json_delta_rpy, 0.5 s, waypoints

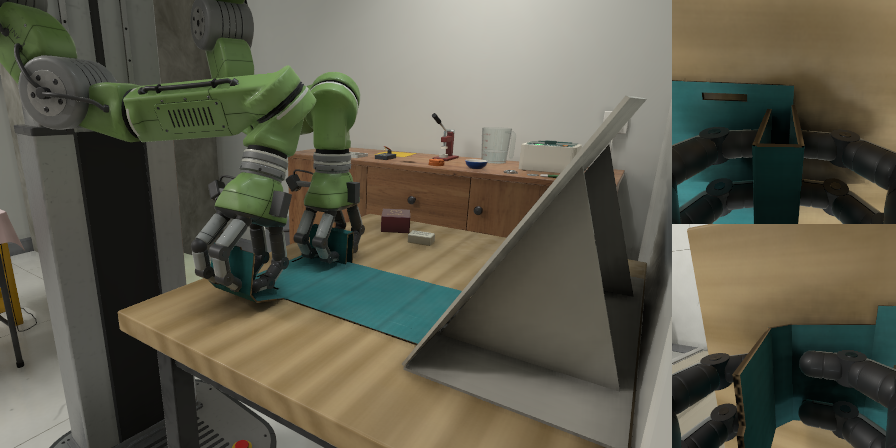R 446 -78 24, 5 -39 -92, -10 92 -39, 19, tips 18 -17 131, 18 18 131, -18 17 131, -18 -17 131. L 422 135 1, 1 -1 -100, -12 99 -2, 14, tips 18 12 127, 18 -18 127, -18 -18 127, -18 11 129. Base. Camera 891 -385 262, -64 72 -27, 75 66 1

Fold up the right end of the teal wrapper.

{"right": {"position": {"x": -4.4, "y": 42.0, "z": 28.0}, "rotation": {"roll": 12.6, "pitch": 1.8, "yaw": 0.2}, "grip": 0.13, "thumb": {"thumb_x": 0.0, "thumb_y": 2.2, "thumb_z": -1.1}, "index": {"index_x": 0.0, "index_y": -0.6, "index_z": -0.5}, "middle": {"middle_x": 0.0, "middle_y": 0.4, "middle_z": -0.5}, "ring": {"ring_x": 0.0, "ring_y": 4.0, "ring_z": -2.0}}, "left": {"position": {"x": -3.0, "y": 0.3, "z": -9.7}, "rotation": {"roll": -0.1, "pitch": 0.6, "yaw": 0.0}, "grip": 0.00, "thumb": {"thumb_x": 0.0, "thumb_y": -11.0, "thumb_z": -6.0}, "index": {"index_x": 0.0, "index_y": 20.0, "index_z": -10.1}, "middle": {"middle_x": 0.0, "middle_y": 19.9, "middle_z": -11.0}, "ring": {"ring_x": 0.0, "ring_y": -26.2, "ring_z": -17.8}}, "base": {"forward": -0.1, "left": 0.1, "turn_left": 0.0}}
